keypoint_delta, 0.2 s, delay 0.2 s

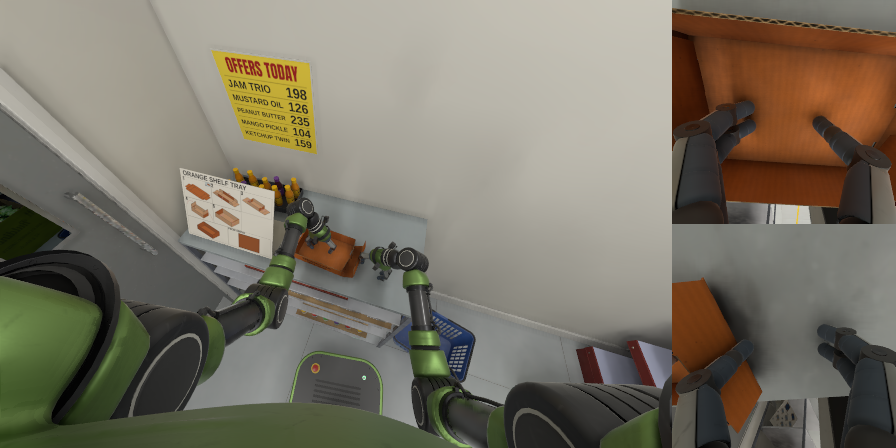R 141 829 375, -17 98 13, 80 21 -56, 71, tips 0 -43 146, 12 44 146, -12 46 147. L -63 844 476, -1 100 0, 92 1 -40, 63, tips 0 41 145, 12 -40 146, -12 -39 146. Base. Camera 862, 0 81 58, 100 0 0

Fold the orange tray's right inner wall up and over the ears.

R496505479467451537432490570t500509500i500492500m500492500 L503511498504502498487499505t500507501i500501500m500497501 B500500500
